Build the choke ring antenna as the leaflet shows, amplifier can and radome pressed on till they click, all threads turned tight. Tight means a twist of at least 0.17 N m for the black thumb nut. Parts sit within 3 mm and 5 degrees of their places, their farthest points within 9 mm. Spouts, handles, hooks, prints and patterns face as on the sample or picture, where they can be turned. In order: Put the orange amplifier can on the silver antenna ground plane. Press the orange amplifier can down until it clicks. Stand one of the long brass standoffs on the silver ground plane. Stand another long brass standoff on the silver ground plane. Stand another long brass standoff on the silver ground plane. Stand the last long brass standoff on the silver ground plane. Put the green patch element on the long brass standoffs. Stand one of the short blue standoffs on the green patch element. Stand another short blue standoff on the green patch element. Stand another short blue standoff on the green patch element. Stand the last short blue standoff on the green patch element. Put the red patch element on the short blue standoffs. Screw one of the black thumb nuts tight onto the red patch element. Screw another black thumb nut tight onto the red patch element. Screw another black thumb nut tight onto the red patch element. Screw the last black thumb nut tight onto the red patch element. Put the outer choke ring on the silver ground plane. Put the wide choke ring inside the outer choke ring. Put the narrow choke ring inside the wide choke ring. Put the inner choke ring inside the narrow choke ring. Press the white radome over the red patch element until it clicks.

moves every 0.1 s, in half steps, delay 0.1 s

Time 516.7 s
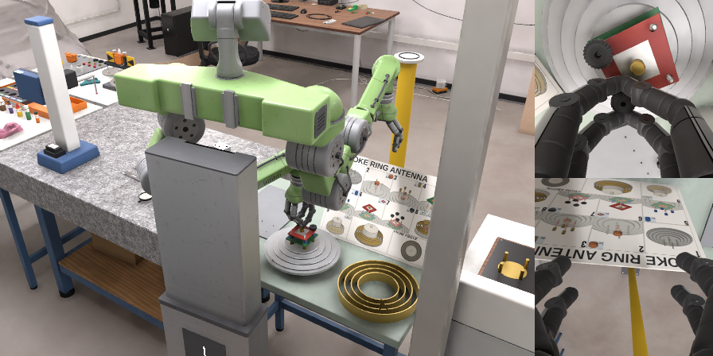C530 R586697646500600500412500547100t518442646i518558647m482558647r482442647e549658582 L519752614500600500413500451000t519502645i518494646m482497645r482504646e448707587

L499498498500620500500
L499498498500620500500
L499500498500620500500
L499500498500620500500e506504501
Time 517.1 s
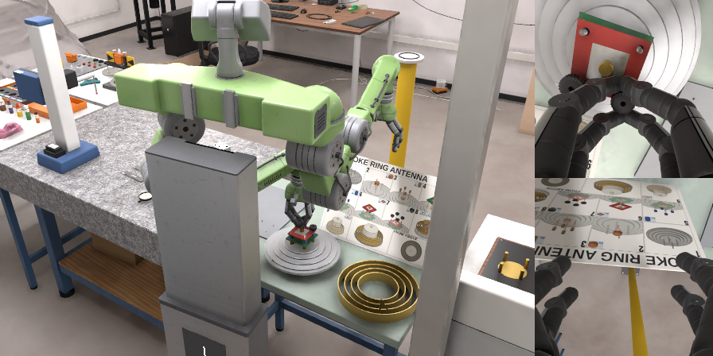C530 R586697646500600500412500547100t518442646i518558647m482558647r482442647e549658582 L519752614500600500410500543000t519502645i518493647m482497646r482506646e449710587

L499500498500620500500e502496500
L497500497500620500500
L497500497500620500500
L499498498500620500500
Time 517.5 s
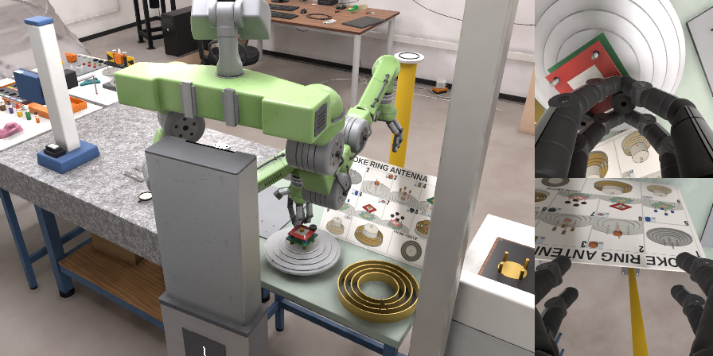C530 R586697646500600500412500547100t518442646i518558647m482558647r482442647e549658582 L519752614500600500472500596000t519502645i518493647m482497646r482506646e449711588

L499498498500620500500
L497498497500620500500
L496498499500620500500
L498498500500620498500
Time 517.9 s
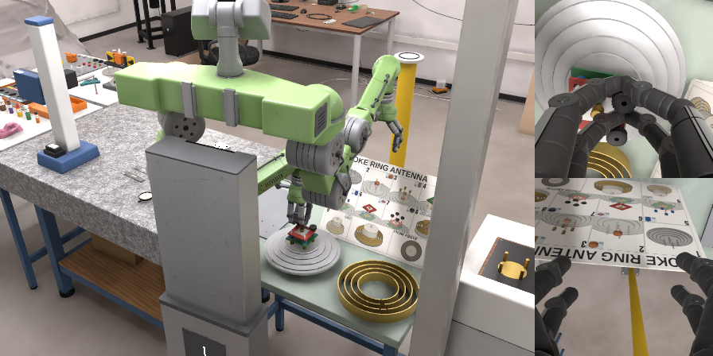C530 R586697646500600500412500547100t518442646i518558647m482558647r482442647e549658582 L519752614500600499554501584000t519502645i518493647m482497646r482506646e450714588

L498500500500620498500
L498500500502620500500
L498498500502620500500
L497498497500620500500
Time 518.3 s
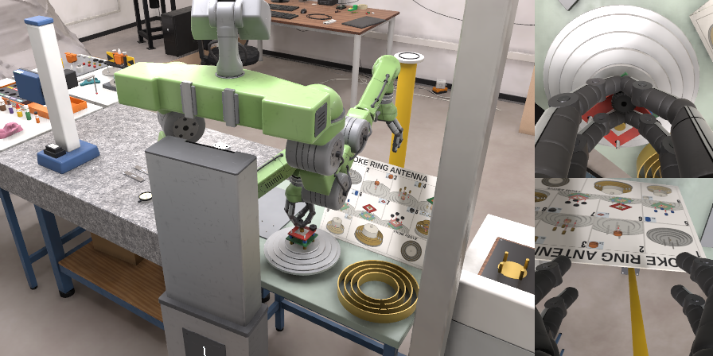C530 R586697646500600500412500547100t518442646i518558647m482558647r482442647e549658582 L519752614500600500599500515000t519502645i518493647m482497646r482506646e451717588

L498498500500610500500
L498500500500572500500
L499500498500530500500
Lt499481488i500532479m500528481r500470481
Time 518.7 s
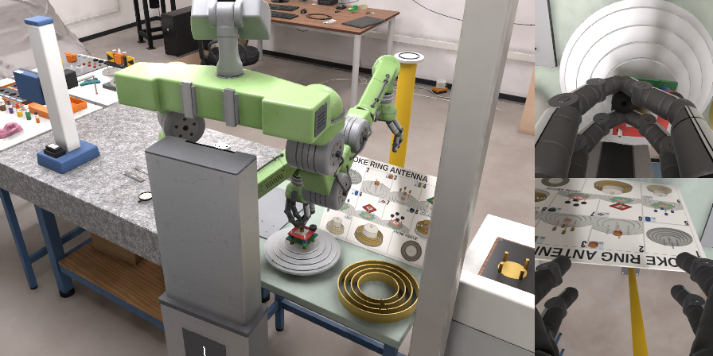C530 R586697646500600500412500547100t518442646i518558647m482558647r482442647e549658582 L519752614500600500586500449000t519502645i518493647m482497646r482506646e451717588

Lt499485492i500527485m500522487r500476487
Li500526485
L496498499500498500500t499491494i500519489m500515491r500483490
L496498499500488500500t499502499i500505496m500502498r500496497
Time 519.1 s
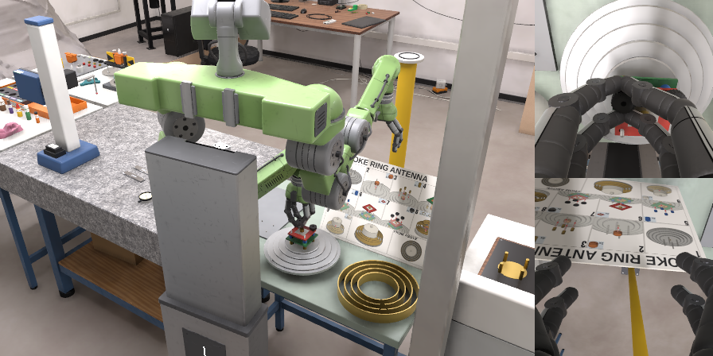C530 R586697646500600500412500547100t518442646i518558647m482558647r482442647e549658582 L519752614500600500583500444000t519502646i518493647m482496646r482506646e451717588

L499500498500448500500t499510500i500495499m500492500r500506500
L499500498500404500500t500509501i500494500m500491501r500507501
L499498498500382498500m500493501r500506501
L498498500500376498500t500504501
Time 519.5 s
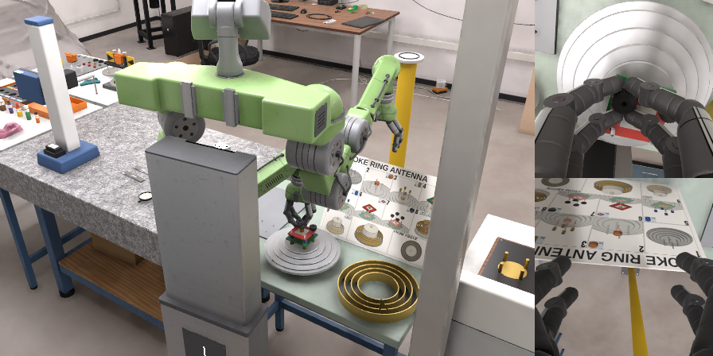C530 R586697646500600500412500547100t518442646i518558647m482558647r482442647e549658582 L519752614499600500597500475004t518510646i518490646m482491646r482510646e451715588

L498498500500376500500t500501500
L498498500500376500500
L499498498500376500500
L499500498500374500500
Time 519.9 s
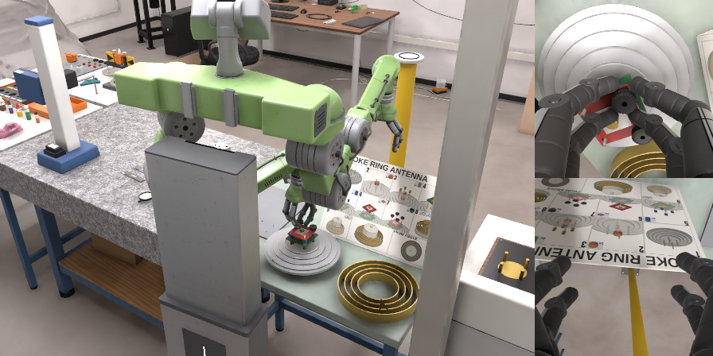C530 R586697646500600500412500547100t518442646i518558647m482558647r482442647e549658582 L519752614500600500581500558010t519513646i518487646m482487646r482513647e449711588

L499500498500376500500
L499500498500376500500
L499498498500376500500
L499498498500376500500
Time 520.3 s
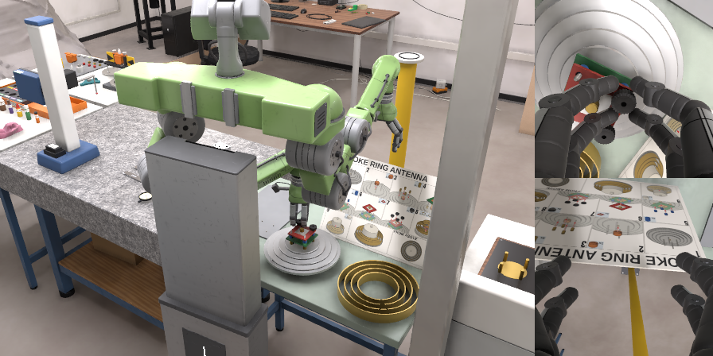C530 R586697646500600500412500547100t518442646i518558647m482558647r482442647e549658582 L519752614500600500517500598010t519513646i518487646m482487646r482513647e448706587

L498498500500376500500
L498500500500374500500
L498500500500376500500
L497500497500376500500e500488500
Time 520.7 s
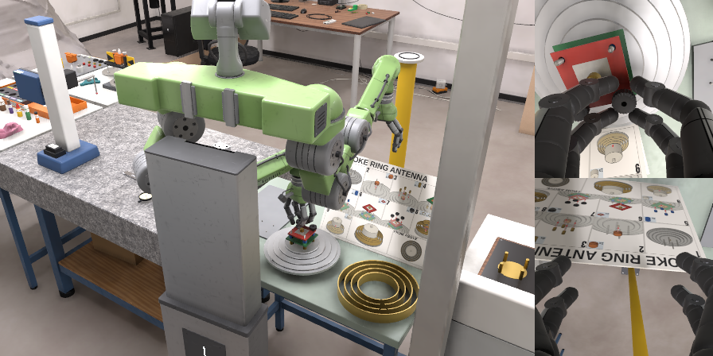C530 R586697646500600500412500547100t518442646i518558647m482558647r482442647e549658582 L519752614500600500435500576010t519513646i518487646m482487646r482513647e447701587

L499498498500376500500i500497501e500496500
L499498498500376500500e502500500
L499498498500374500500e502500500
L498500500500374500500e502502500
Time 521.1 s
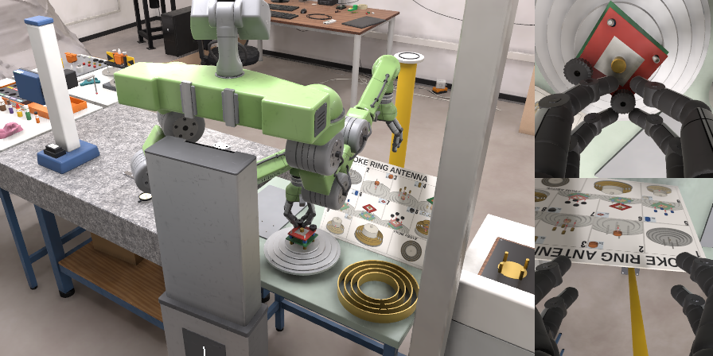C530 R586697646500600500412500547100t518442646i518558647m482558647r482442647e549658582 L519752614500600500401500488010t519513646i518487647m482487646r482513647e447699587

L498500500500376500500e502502500
L498498500500376500500e502502500
L499498498500376500500e500502500
L499498496502376500500t500501501e500500500
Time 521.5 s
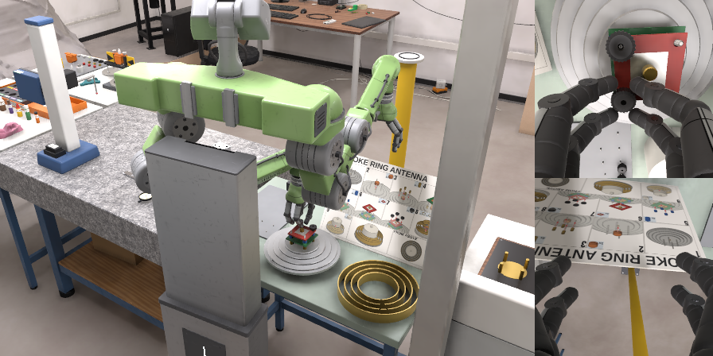C530 R586697646500600500412500547100t518442646i518558647m482558647r482442647e549658582 L518752614500600500446499416010t518513646i518486647m482487646r482513647e447700587

L499500498502376500500e500500500
L499500498500376500500
L498500500500374500500e502498500
L498498500500382500500
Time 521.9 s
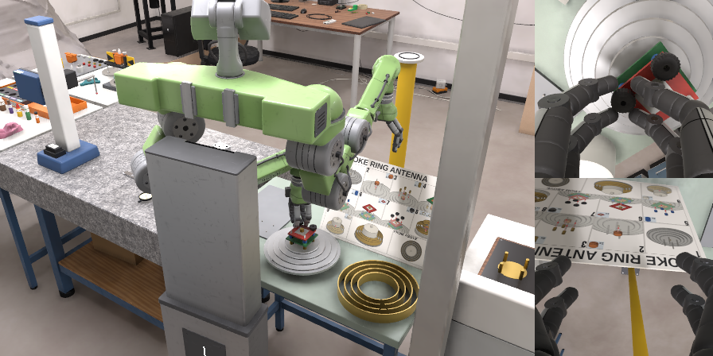C530 R586697646500600500412500547100t518442646i518558647m482558647r482442647e549658582 L519752614500600500520500402011t518514647i518486647m482487646r482513647e447699587

L498498500500424498500
L498498500500470498500
L499500498502494500500
Lr500501500
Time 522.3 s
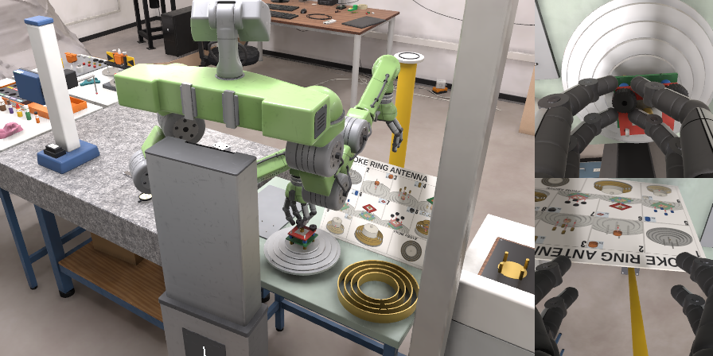C530 R586697646500600500412500547100t518442646i518558647m482558647r482442647e549658582 L519752614500600500576500435011t518514647i518486647m482487646r482512646e447698587

hold
Lt500496499i500503500m500502500r500498500
Lt500494500i500505500m500505500r500496501
Li500505500
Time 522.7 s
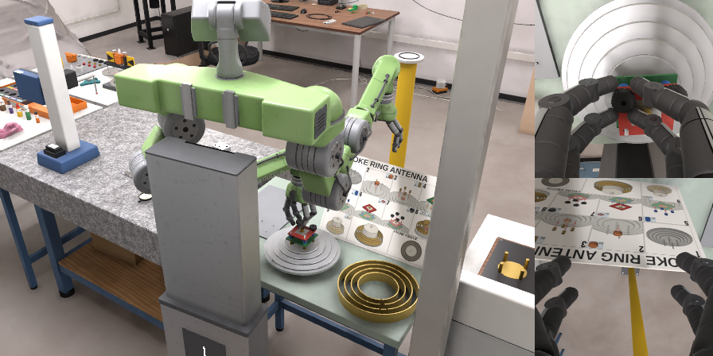C530 R586697646500600500412500547100t518442646i518558647m482558647r482442647e549658582 L519752614500600500577500436008t518512647i518487647m482488646r482511646e447698587

L496500499500502500500t500495500i500505500m500505500r500495500
Lt500495500i500505500m500505500r500495500
L498500500500502500500t500496498i500505498m500505498r500494498
Re501498502 L499500498500504500500t500489495i500514493m500514494r500485493e504508501
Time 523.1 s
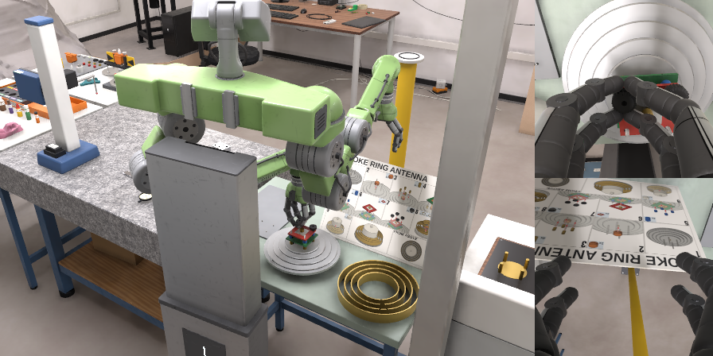C530 R586697646500600500412500547100t518442646i518558647m482558647r482442647e549658582 L519752614500600500576500435000t518507647i518492647m482493647r482507647e447698587

L499500498500510500500t500487493i500518490m500517491r500482490
L499498498500522500500t500486494i500519491m500518491r500481490
L498498500500558500500t500488494i500517492m500516492r500483491
L496498499500596500500t500486493i500520490m500519490r500480489
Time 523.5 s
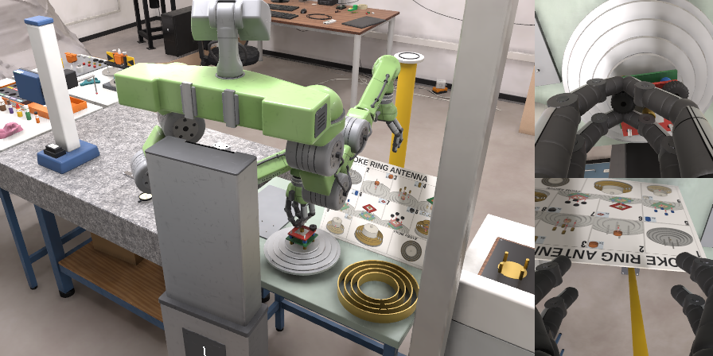C530 R586697646500600500412500547100t518442646i518558647m482558647r482442647e549658582 L519752614500600500568500426000t519503646i518496645m482494646r482505646e447699587

L496498499500618500500t500486492i500522488m500522488r500477487
Re501498502 L499498498500624500500t500483490i500525485m500525485r500473484e505526503
L499498498500624500500t500481489i500528483m500528483r500471482
L497498497500624500500t500479487i500531480m500531480r500468479
